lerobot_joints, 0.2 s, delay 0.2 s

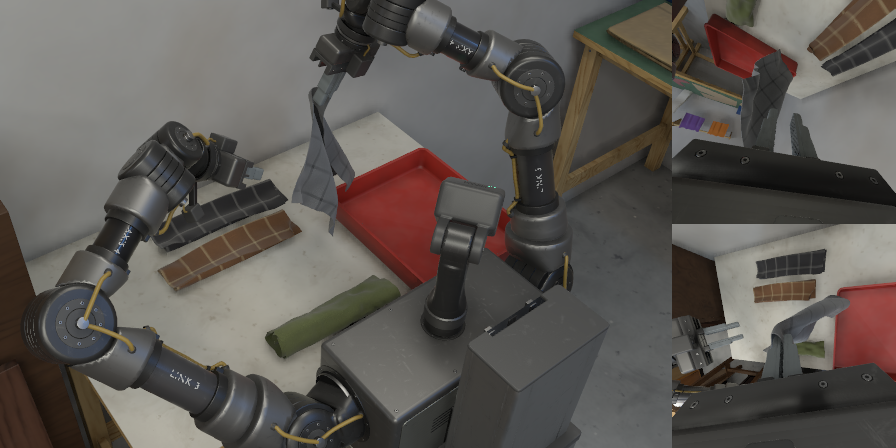R joints 165 3 -125 66 -72 76 -30, 446 -62 396, 22 30 -93, 15 -95 -27, 2. L joints 144 42 -100 108 -37 42 125, 446 91 306, 16 -76 -63, 96 28 -9, 20. Torso joints 454. Base. Camera -474 658 1212, 56 -46 -69, -61 -79 3
{"right_j1.pos": 165.2, "right_j2.pos": 3.3, "right_j3.pos": -124.7, "right_j4.pos": 66.1, "right_j5.pos": -72.1, "right_j6.pos": 76.2, "right_j7.pos": -29.9, "right_grip.pos": 2, "left_j1.pos": 144.3, "left_j2.pos": 42.4, "left_j3.pos": -100.4, "left_j4.pos": 107.6, "left_j5.pos": -36.8, "left_j6.pos": 42.5, "left_j7.pos": 125.3, "left_grip.pos": 18, "t1.pos": 454.4, "forward.pos": 0.0, "left.pos": 0.0, "turn_left.pos": 0.0}

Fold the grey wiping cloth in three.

{"right_j1.pos": 165.2, "right_j2.pos": 3.3, "right_j3.pos": -124.7, "right_j4.pos": 66.1, "right_j5.pos": -72.1, "right_j6.pos": 76.2, "right_j7.pos": -29.8, "right_grip.pos": 0, "left_j1.pos": 144.7, "left_j2.pos": 43.0, "left_j3.pos": -100.4, "left_j4.pos": 107.2, "left_j5.pos": -37.3, "left_j6.pos": 43.5, "left_j7.pos": 124.8, "left_grip.pos": 40, "t1.pos": 454.5, "forward.pos": -0.1, "left.pos": 0.0, "turn_left.pos": 0.0}
